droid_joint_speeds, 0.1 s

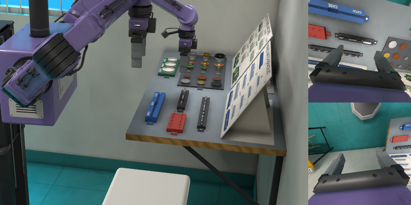R joints 138 46 83 103 76 140 -172, 387 -173 391, 0 0 -100, 0 100 0, 94. L joints 151 31 -5 88 -9 -70 9, 514 448 155, 0 0 -100, 7 100 0, 94. Torso joints 715. Base. Camera 530 -1562 868, -6 91 -40, 100 8 3

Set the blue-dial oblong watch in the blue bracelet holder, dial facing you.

[0.00, 0.00, 0.00, 0.00, 0.00, 0.00, 0.00, 0.00, -0.10, -0.15, -0.18, -0.02, 0.21, 0.19, 0.60, 0.43, 0.000, 0.000, 0.000, 0.00]
